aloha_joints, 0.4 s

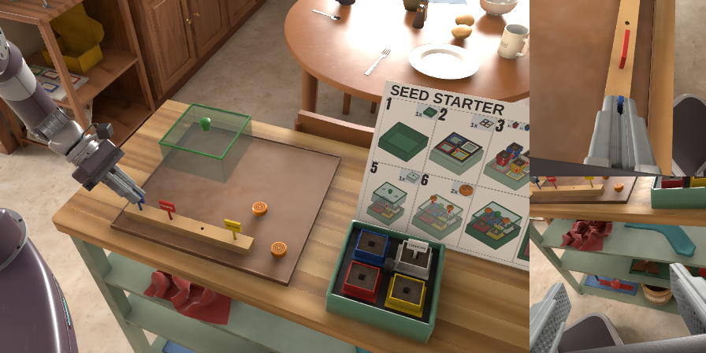R joints 53 48 13 130 65 55 -9, 289 -216 1024, 33 80 -50, 92 -40 -4, 94. L joints 76 33 73 51 -134 -60 -158, 262 428 917, 51 -51 -69, -71 -70 0, 4. Torso joints 832. Base. Camera 284 -286 1609, 25 66 -71, 92 -39 -4
[1.328, 0.583, 1.282, 0.887, -2.346, -1.052, -2.765, 0.05, 0.924, 0.830, 0.233, 2.260, 1.139, 0.960, -0.149, 1.00, 0.832, 0.000, 0.000, 0.000]

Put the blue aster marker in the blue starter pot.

[1.320, 0.428, 1.291, 0.987, -2.358, -1.083, -2.725, 0.00, 0.924, 0.831, 0.233, 2.260, 1.139, 0.960, -0.149, 1.00, 0.832, 0.000, 0.000, 0.000]
